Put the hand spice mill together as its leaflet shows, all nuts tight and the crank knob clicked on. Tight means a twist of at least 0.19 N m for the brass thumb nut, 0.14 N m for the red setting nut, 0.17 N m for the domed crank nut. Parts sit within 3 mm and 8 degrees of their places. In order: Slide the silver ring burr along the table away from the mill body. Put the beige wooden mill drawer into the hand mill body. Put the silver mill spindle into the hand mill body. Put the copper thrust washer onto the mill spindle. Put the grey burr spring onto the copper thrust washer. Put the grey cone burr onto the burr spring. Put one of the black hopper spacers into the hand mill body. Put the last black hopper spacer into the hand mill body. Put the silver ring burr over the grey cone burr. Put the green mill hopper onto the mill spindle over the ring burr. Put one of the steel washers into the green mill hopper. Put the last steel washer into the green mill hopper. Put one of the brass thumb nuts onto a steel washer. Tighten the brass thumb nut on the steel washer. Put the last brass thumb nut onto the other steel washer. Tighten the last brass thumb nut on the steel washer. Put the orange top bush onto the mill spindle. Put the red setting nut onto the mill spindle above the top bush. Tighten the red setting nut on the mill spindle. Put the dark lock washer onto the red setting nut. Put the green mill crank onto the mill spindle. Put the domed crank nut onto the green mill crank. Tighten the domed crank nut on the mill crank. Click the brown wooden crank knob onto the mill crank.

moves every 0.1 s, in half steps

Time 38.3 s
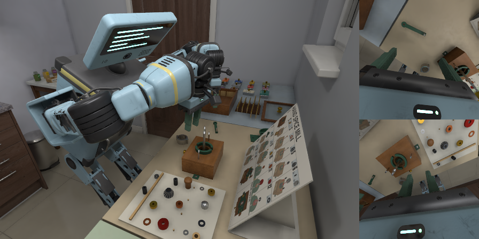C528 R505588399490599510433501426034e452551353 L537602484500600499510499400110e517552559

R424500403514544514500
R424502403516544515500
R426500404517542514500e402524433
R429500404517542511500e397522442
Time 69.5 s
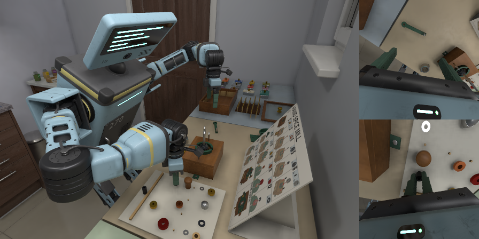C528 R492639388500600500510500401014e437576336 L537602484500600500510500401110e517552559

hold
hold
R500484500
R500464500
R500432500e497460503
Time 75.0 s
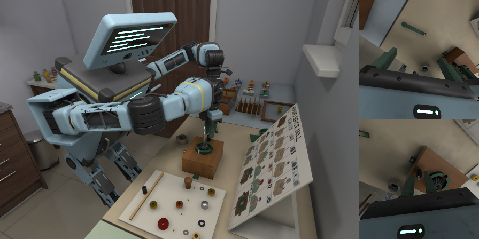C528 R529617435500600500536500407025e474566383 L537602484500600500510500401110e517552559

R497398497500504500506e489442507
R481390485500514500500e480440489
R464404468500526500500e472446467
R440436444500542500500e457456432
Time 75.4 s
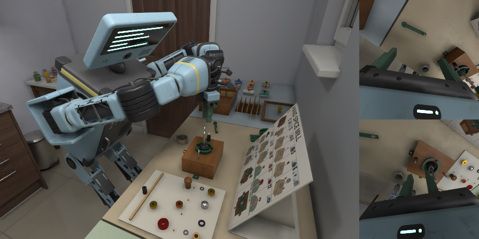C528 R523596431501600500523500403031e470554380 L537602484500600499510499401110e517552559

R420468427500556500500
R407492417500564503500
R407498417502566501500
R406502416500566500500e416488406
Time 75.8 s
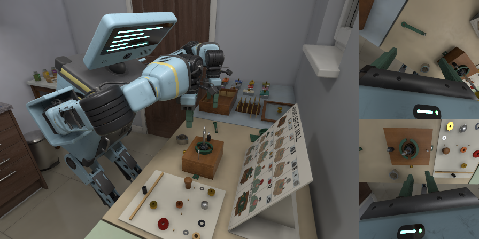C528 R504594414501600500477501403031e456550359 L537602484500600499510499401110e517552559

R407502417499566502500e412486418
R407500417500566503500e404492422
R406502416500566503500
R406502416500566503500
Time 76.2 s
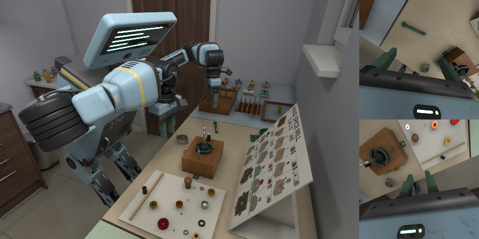C528 R484594396501600500434500425031e436548342 L537602484500600499510499401110e517552559

R407504417499566502500
R414520422499562502500
R425542431500554500500
R448576453500538500500e427542469
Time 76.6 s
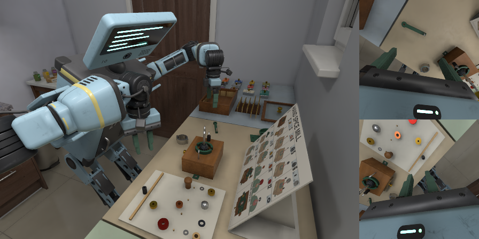C528 R467600381501600500409501459031e413554330 L537602484500600499510499401110e517552559

R472604475499520502500e462544480
R490618490499508502500e489546486
R497614497
R500586500
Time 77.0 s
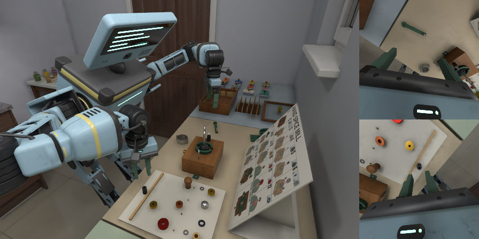C528 R465624379500600499406500465031e408564327 L537602484500600499510499401110e517552559

R500556500
R500526500
hold
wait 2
R500500500
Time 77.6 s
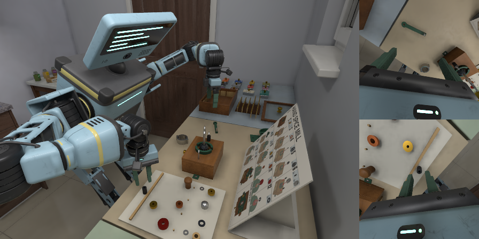C528 R465629379501600499406500465031e409567326 L537602484500600500510500401110e517552559

hold
hold
R500512500
R500524500
R499536502
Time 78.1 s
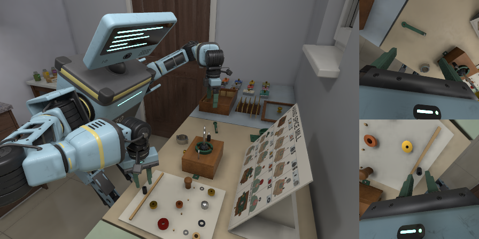C528 R465632379500600499406500465031e409568326 L537602484500600500510500401110e517552559

R499540502
R500534500503498500500
R500524500
R500510500500500500500
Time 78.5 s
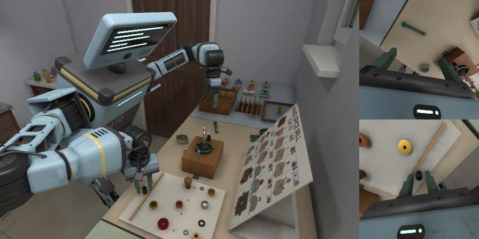C528 R465639379500600500407500464031e410572326 L537602484500600500510500400110e517552559

hold
hold
R500500500500500500469
hold
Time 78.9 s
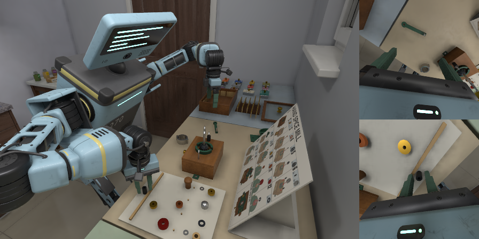C528 R465639379500600500407500464022e410572326 L537602484500600500510500401110e517552559

hold
hold
hold
hold
R506484502e504486501
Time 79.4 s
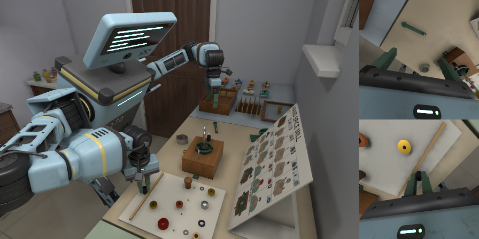C528 R465639379500600500407500464014e410572326 L537602484500600500510500401110e517552559

R517466508e515478507
R544454522e546468514
R571452537 Le500500497
R589444546
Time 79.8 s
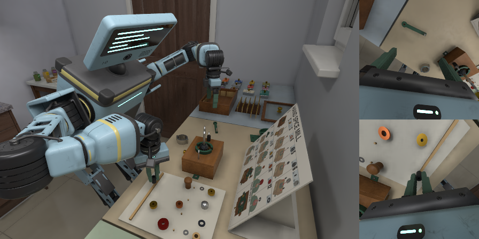C528 R476628384500600500407500464014e420565329 L537601484500600500510500401110e517552559

R596442550
R593448550
R596446550
R596444550
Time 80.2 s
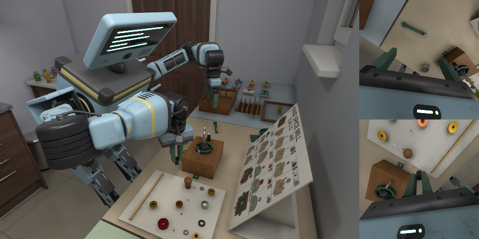C528 R496617395500600500407500464014e439558340 L537602484500600500510500400110e517551559

R593446550
R584452545
R572462538
R546488522
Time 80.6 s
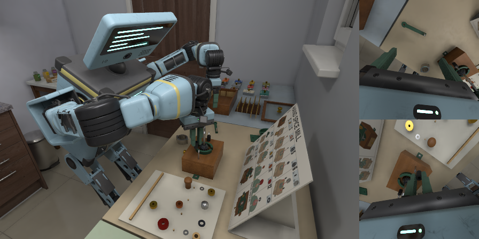C528 R513607404500600500407500464014e454555354 L537602484500600500510500401110e517551559

R522510510
R507514503
R502506501
hold
hold
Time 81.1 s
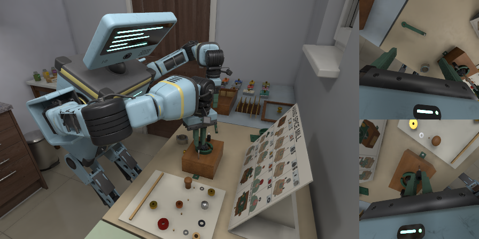C528 R515609405500600500407500464014e456556356 L537602484500600500510500401110e517551559

hold
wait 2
R500508497
R500518497e497504495
R500522497e500506497
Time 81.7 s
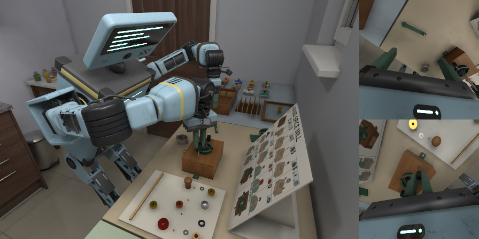C528 R515611404500600500407500464014e456556355 L537602484500600499510500401110e517551559

R501520498e501508498
R501522498500500500500e501508498
R501518498
R501512498
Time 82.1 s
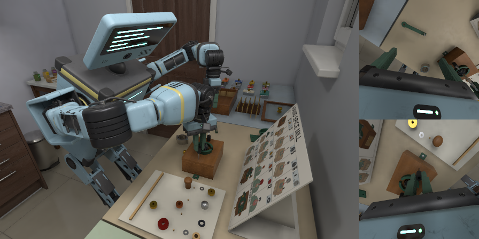C528 R515614405500600501407501464014e456557355 L537602484500600499510499401110e517551559

hold
hold
R501508498
R500502497
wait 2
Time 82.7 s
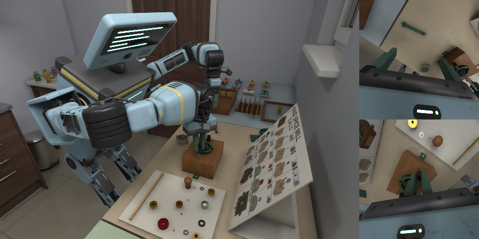C528 R515614405500600501407501464014e456557355 L537602484500600499510499401110e517551559

hold
R503502497
R503502500
R502502501
R500502500
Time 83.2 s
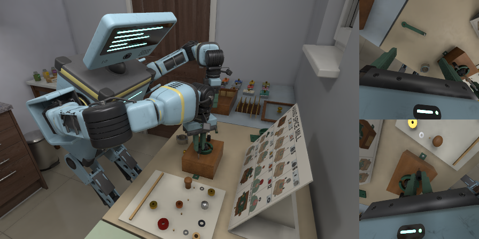C528 R515614405500600500407500464014e456557355 L537602484500600500510500400110e517551559

R498502499
hold
R500502497
R500504497
R501504498
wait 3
R501502498
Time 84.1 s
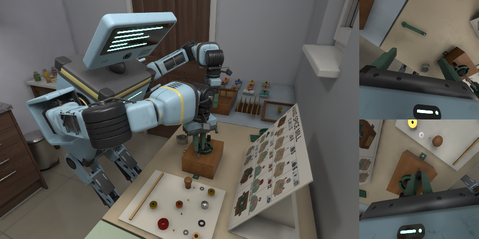C528 R515614404500600501407500464014e456558355 L537602484500600499510499401110e517551559

R503502497
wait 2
R503502500
R502502501
R499502502
R498500499
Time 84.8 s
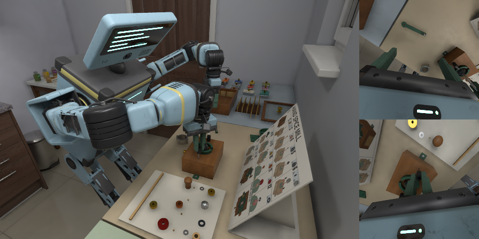C528 R515615405500600500407500464014e456558355 L537602484500600500510500401110e517551559

R498498496
R501498496
R501500496
R503502497
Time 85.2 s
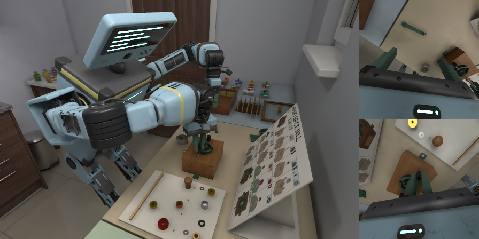C528 R515614404500600501407500464014e456558355 L537602484500600499510499401110e517551559

R501502498
hold
R501502498
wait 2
R501512498
R501522498
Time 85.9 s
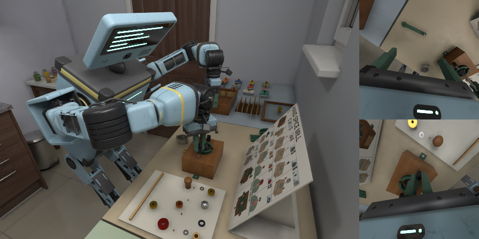C528 R515615405500600501407500464014e456558355 L537602484500600499510499401110e517551559

R498532499
R498536499
R501532498
R501522498500500500511
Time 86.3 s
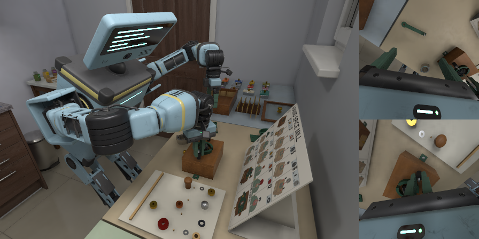C528 R515622405500600501407500464014e457562354 L537602484500600499510499401110e517551559

hold
hold
R499500502
hold
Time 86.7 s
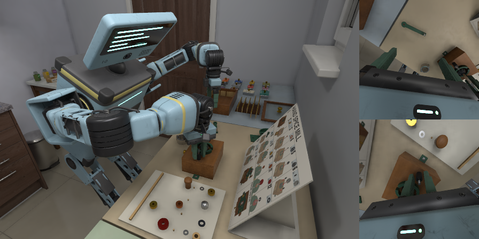C528 R515623404500600501407500464025e457562354 L537602484500600500510500401110e517551559

hold
hold
R500482500 L488508493502498504460
R500458500e495472503 L471516485500498510500
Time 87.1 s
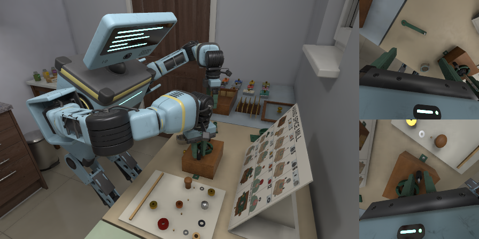C528 R515621405500600501407501464025e457562354 L535603483498600500511500401103e517551558

R497426495500498500500 L447530470498496519500
R489406486 L427540456495494525500
R470408460500492500500 L412550449496492530500
R450428434500488500500 L409552447495492532500
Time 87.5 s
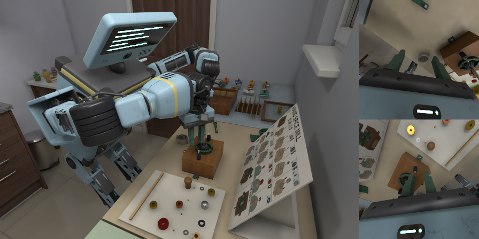C528 R510603399501600501408501460025e452553352 L519612474479598497515500401070e521554553

R437456416499484502500e424486441 L406552444494492533500e522526464
R429478406499482502500e415498436 L409552444494492533500e520528462
R426490404499480502500e407510437 L419550450493492531500e521530465
R428492408500482500500e409518444 L433548459495492525500
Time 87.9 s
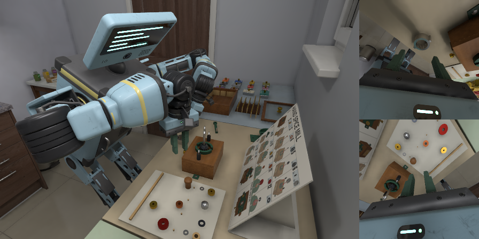C528 R495598379501600500414501448025e434553339 L501623463458590491521500402070e525560545

R436496417500484500500e416518455 L459542477496496515500
R447502432499486502500e430518466 L483536492
R467516458499492502500e457516480 L498522499
R485528483
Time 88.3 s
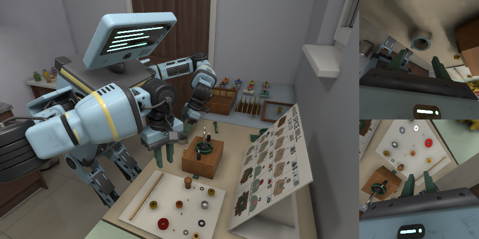C528 R485600367501600500419501441025e419557331 L497629460454588489522500402070e527565542

R497522495
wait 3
L500500500
hold
hold
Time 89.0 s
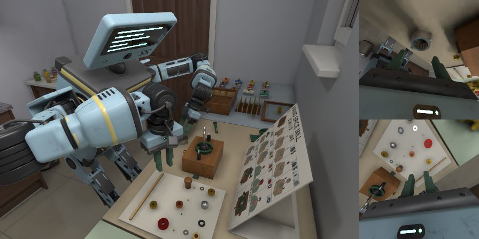C528 R485602367500600500419500442025e418558331 L497629460454588489522500402070e527565542

L500512500500502500500
L500524500502506501500
L499538502
L500542500500504500500
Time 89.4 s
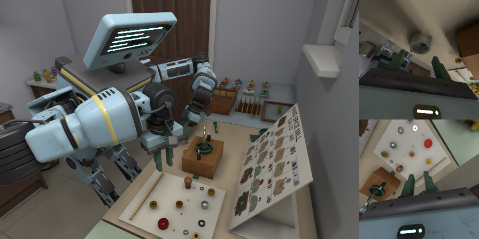C528 R485602367500600500419500442025e418558331 L497634460454588491520500402070e528567541

L500536500
L499524502
hold
hold
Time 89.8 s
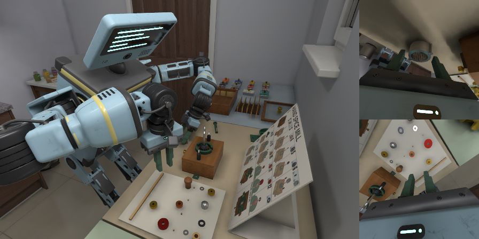C528 R485602367500600500419500442025e418558331 L497639461454588491518500402070e528570540

hold
L501500498500500500473
hold
hold
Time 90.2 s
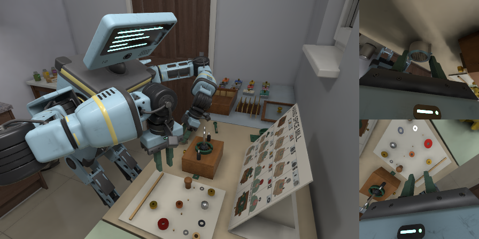C528 R485602367500600500419500442025e418558331 L497639460454588491518500402052e528570540

hold
hold
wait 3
L500482500
L500460500
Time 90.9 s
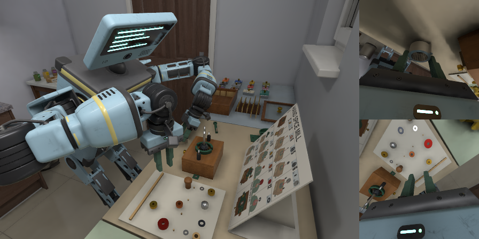C528 R485602367500600500419500442025e418558331 L497637460454588491518500402052e528570540

L500426500e492462507
L501398498e490450510
L505384491500498500500e487442503
L509388482503498500500
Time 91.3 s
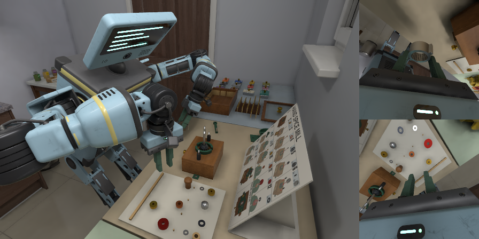C528 R485602367500600500419500442025e418558331 L498616459454588491519500402052e526560542

L522398456504496498500
L537418432505492497500
L548438413508490496500
L552454404509488495500e495470395
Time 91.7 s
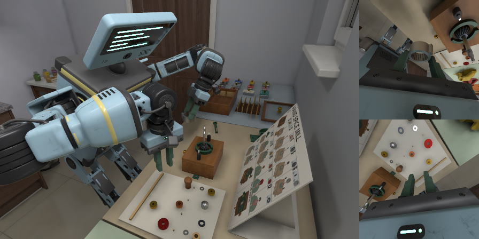C528 R485602367500600500419500442025e418558331 L506599445456590494525505403052e526552528

L553464399508488493500e489474390
L555466400508488493500e481480387
L549472411509488495500
L541484427507490495500
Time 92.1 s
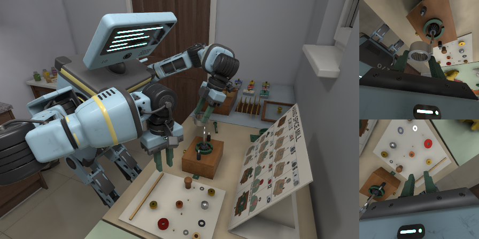C528 R485602366500600500419500442025e418558331 L517592425460592496533510406052e522548505

L527518455504494495500
L514556480503496497500
L507588495e513536497
L503600500e515540504
